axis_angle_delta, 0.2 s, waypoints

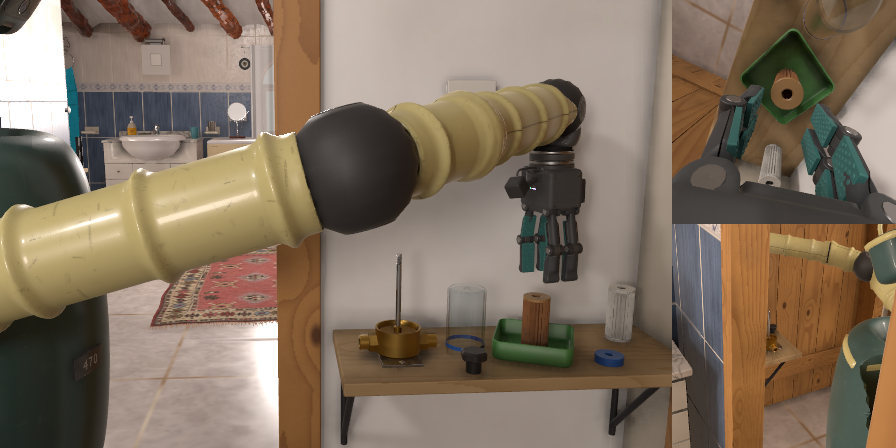R 780 303 955, 2 1 -100, -45 89 0, 54. Camera 665 -703 1194, -20 96 -18, 98 20 0

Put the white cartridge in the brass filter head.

position: 7.2 4.6 1.0; rotation: 0.44 -0.80 0.42 12.3
